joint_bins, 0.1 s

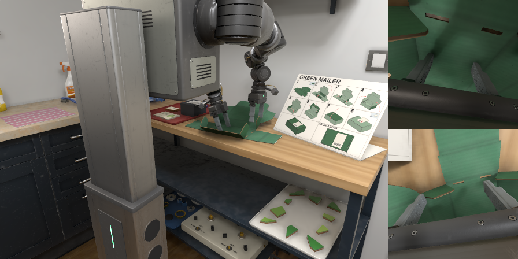R joints 85 -5 -119 39 -71 23 46, 620 -99 74, -9 0 -100, -100 -3 9, 110. L joints 68 13 -88 67 -63 -5 48, 564 46 17, 0 -35 -94, 100 0 0, 73. Torso joints 851. Base. Camera -510 -540 429, 77 55 -33, 58 -82 -3

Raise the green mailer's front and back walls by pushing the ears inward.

125 123 123 114 138 125 126 254 131 129 130 131 125 130 130 170 128 128 128 128
